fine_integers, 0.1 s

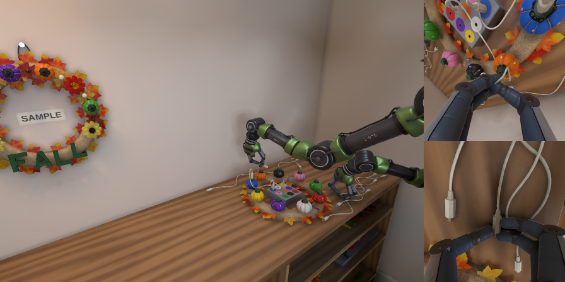R 397 31 0, 3 0 -100, -100 -3 -3, 5, tips 0 -9 127, 12 17 128, -12 9 130. L 714 272 127, -16 -44 -88, 69 59 -42, 0, tips 0 1 141, 12 3 143, -12 1 144. Base. Camera -94 1071 630, 81 -49 -31, -53 -85 -3
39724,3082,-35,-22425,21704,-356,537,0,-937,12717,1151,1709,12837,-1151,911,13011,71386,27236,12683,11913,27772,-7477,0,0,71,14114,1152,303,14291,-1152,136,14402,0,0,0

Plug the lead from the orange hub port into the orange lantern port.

39735,3072,-73,-22425,21689,-357,1402,0,-1837,12917,1152,1809,13037,-1151,1711,13010,71381,27231,12675,11914,27785,-7483,0,0,-329,13915,1151,503,14191,-1151,536,14202,4,-11,-3
